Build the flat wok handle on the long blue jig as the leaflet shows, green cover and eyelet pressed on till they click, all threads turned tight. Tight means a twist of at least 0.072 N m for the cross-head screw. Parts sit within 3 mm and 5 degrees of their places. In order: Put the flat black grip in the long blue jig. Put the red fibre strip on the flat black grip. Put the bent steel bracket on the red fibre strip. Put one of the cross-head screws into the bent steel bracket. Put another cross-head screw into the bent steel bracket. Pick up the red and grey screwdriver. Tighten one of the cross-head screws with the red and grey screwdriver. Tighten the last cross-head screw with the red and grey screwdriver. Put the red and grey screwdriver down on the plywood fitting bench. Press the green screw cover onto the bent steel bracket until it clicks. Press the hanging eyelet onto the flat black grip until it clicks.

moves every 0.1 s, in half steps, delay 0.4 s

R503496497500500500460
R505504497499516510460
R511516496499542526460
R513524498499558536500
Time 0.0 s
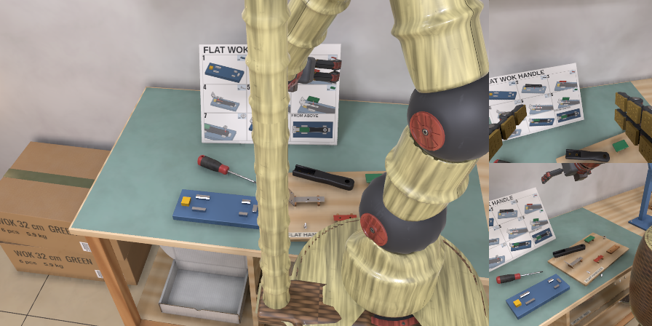C545 R523671499528551581595500467132e539553389

R513528498497562537500
R514526496497562537460
R516526493499562538460
R516524493499562538460
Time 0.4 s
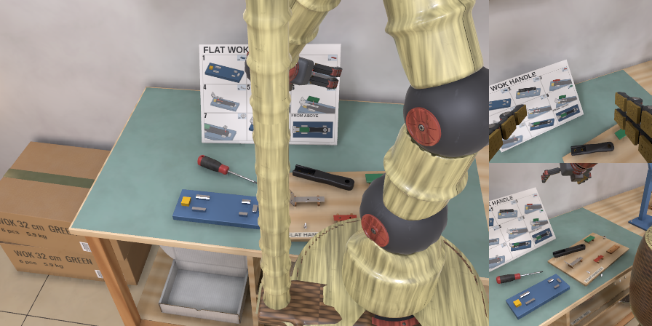C545 R525675499539557572582514444127e535554395

R515524494497562537460
R514526496497562537462
R511526496500562537500
R512526495499562536500
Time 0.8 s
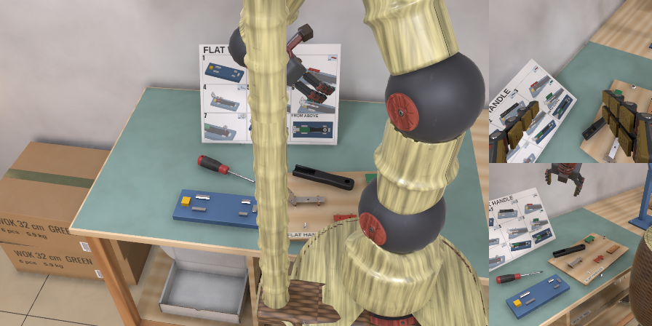C545 R528681498550571550540532414092e532556403

R512526495497562537500
R511524496499564536500
R511524496498564533500
R511526496496564533500
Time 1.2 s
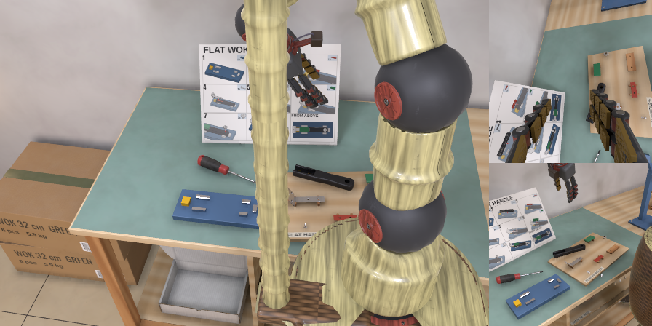C545 R530688498546585526487535407056e532557411

R511526496496564533500
R511524496495564530500
R511524496494564529500
R511524496491566529500
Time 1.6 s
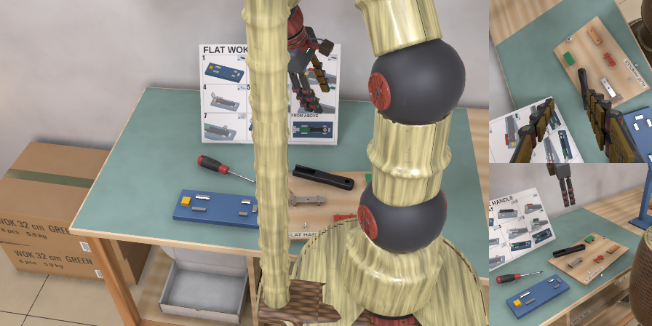C545 R532693498532594508443526422054e534559416

R511524496491566529500
R511524496488564529500
R511524496487564528500
R511524496485564527500
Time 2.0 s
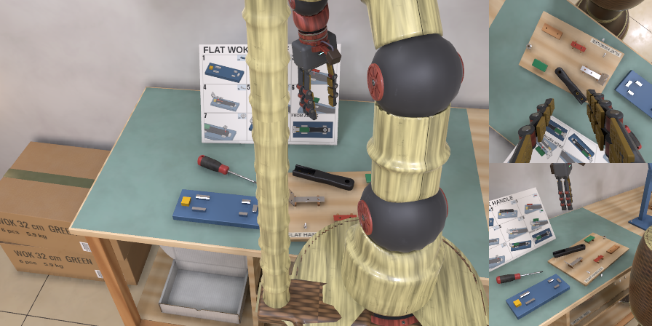C545 R534700497510599493409506458054e540561423

R511526496484564528500
R511524496482564527500
R511524496481564526500
R510524498479566524500
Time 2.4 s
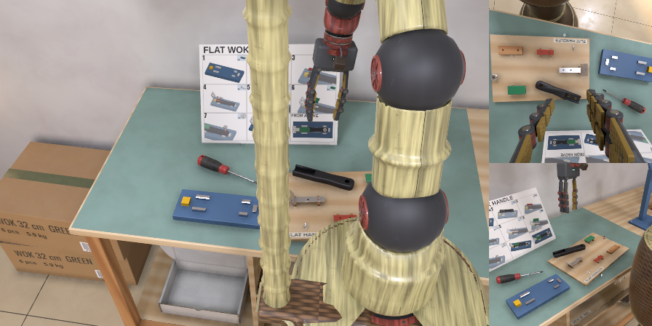C545 R536706497480597485403482513054e550566432

R510526498478566526500
R510524498478564526500
R513524498477564525500
R511524499478564523500
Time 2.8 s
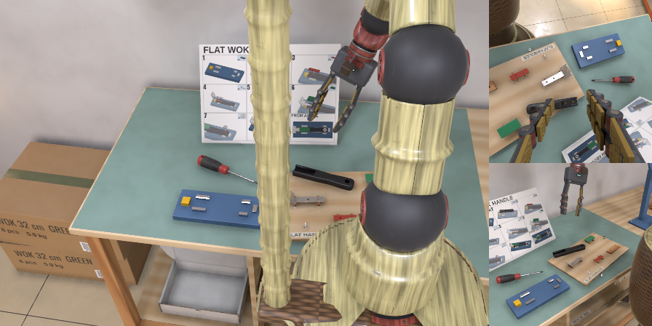C545 R538712497454588487426470560054e559571438

R511524499478566523500
R511524499478566523500
R513524498479564524500
R511524499479564524500
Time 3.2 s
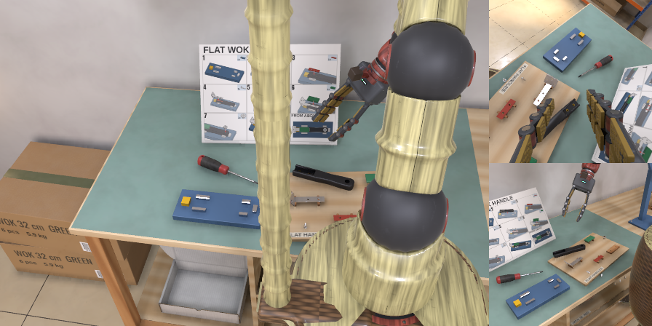C545 R540718498436576500469474592054e569577442

R511524499477566525500
R508518499483548517500
R504506498494522508500
hold
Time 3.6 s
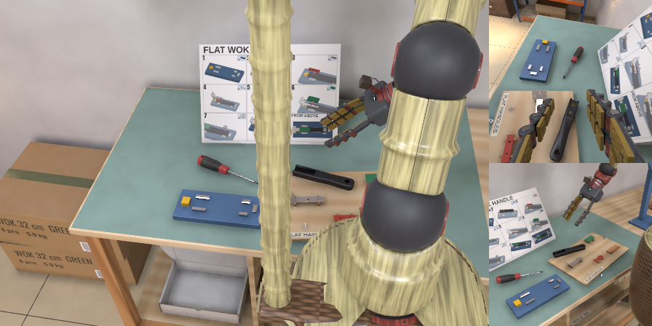C545 R542723498428567519514487598054e575581443

R500498497
hold
hold
R500496497
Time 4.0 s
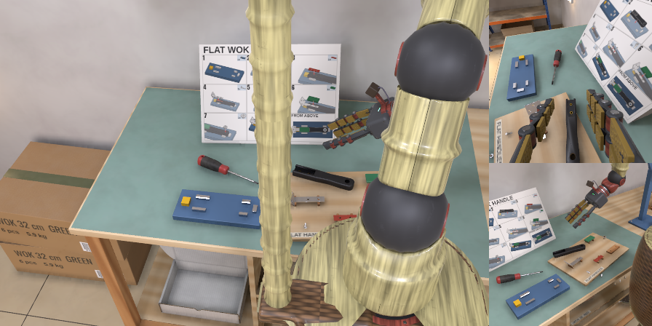C545 R544726498429562533542500591054e579585443

R498494496
R498494496
hold
hold
hold
